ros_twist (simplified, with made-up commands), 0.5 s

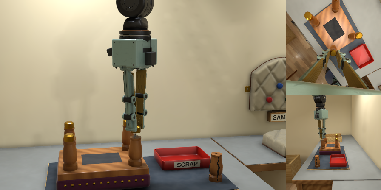R 728 -396 1003, 0 0 -100, -65 -76 0, 29. Base. Camera 895 626 1268, -18 -97 -18, -98 18 1

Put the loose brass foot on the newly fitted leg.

twist: {linear: {x: 0.001, y: 0.000, z: -0.017}, angular: {x: 0.00, y: 0.00, z: 0.00}}
gripper: {position: 0.000}
cmd_vel: {linear: {x: 0.000, y: 0.000}, angular: {z: 0.000}}
